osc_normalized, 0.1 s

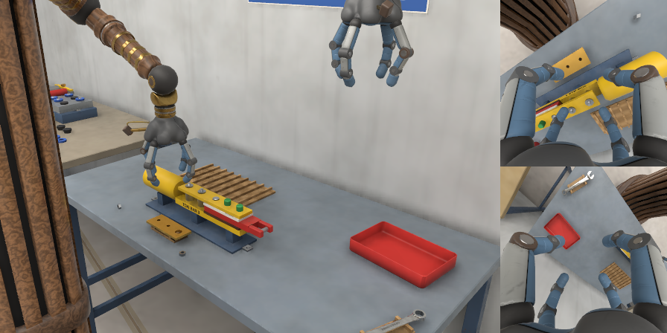R 570 -377 525, 0 0 -100, 0 100 0, 102, tips 0 -61 179, 61 0 179, 0 61 179, -61 0 179. L 412 168 174, 0 1 -100, -27 96 1, 104, tips 0 62 179, 62 0 179, 0 -62 179, -62 0 179. Base. Camera -339 -927 735, 65 65 -38, 71 -71 0

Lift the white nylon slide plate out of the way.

[-0.001, -0.002, 0.000, 0.000, 0.000, 0.000, -0.04, 0.000, 0.000, 0.000, 0.000, 0.000, 0.000, 0.000, 0.000, 0.000, 0.000, 0.000, 0.000, 0.051, -0.136, 0.004, -0.007, 0.004, -0.237, -0.07, 0.000, 0.000, 0.000, 0.000, 0.000, 0.000, 0.000, 0.000, 0.000, 0.000, 0.000, 0.000, 0.000, 0.000, 0.000]
